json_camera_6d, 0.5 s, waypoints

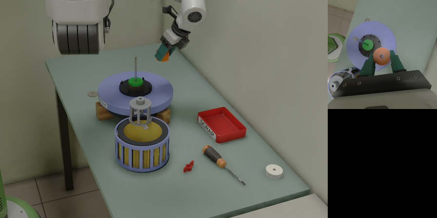R 0 -195 1710, -43 55 72, 62 -40 67, 43. Base. Camera 998, 3 -84 -54
{"arm": {"position": [0.000, -0.195, 1.710], "rotation": [-0.656, -0.735, 0.173, 0.623, -0.398, 0.673], "gripper": 0.043}, "base": [0.000, 0.000, 0.000]}

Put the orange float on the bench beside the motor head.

{"arm": {"position": [0.087, -0.081, 1.799], "rotation": [-0.656, -0.735, 0.172, 0.626, -0.401, 0.669], "gripper": 0.038}, "base": [0.000, 0.000, 0.000]}
